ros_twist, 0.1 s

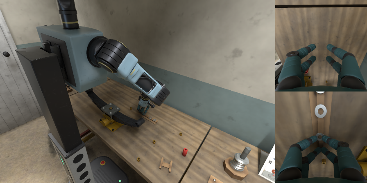R 425 -101 31, 0 15 -99, -100 -1 0, 10, tips 18 -17 131, 19 9 132, -19 7 132, -19 -7 132. L 363 427 160, 0 0 -100, 100 -1 0, 27, tips 18 22 131, 19 -22 131, -19 -22 131, -19 22 131. Base. Camera -245 -627 740, 64 56 -52, 66 -75 2

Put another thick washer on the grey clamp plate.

right_twist: {linear: {x: -0.002, y: 0.002, z: 0.009}, angular: {x: 0.00, y: 0.00, z: 0.00}}
right_gripper: {position: 0.000}
right_thumb: {thumb_x: 0.000, thumb_y: 0.041, thumb_z: -0.013}
right_index: {index_x: 0.000, index_y: -0.018, index_z: -0.028}
right_middle: {middle_x: 0.000, middle_y: -0.040, middle_z: -0.023}
right_ring: {ring_x: 0.000, ring_y: 0.040, ring_z: -0.023}
left_twist: {linear: {x: 0.000, y: 0.000, z: 0.000}, angular: {x: 0.00, y: 0.00, z: 0.00}}
left_gripper: {position: 0.027}
left_thumb: {thumb_x: 0.000, thumb_y: 0.000, thumb_z: 0.000}
left_index: {index_x: 0.000, index_y: 0.000, index_z: 0.000}
left_middle: {middle_x: 0.000, middle_y: 0.000, middle_z: 0.000}
left_ring: {ring_x: 0.000, ring_y: 0.000, ring_z: 0.000}
cmd_vel: {linear: {x: 0.000, y: 0.000}, angular: {z: 0.00}}
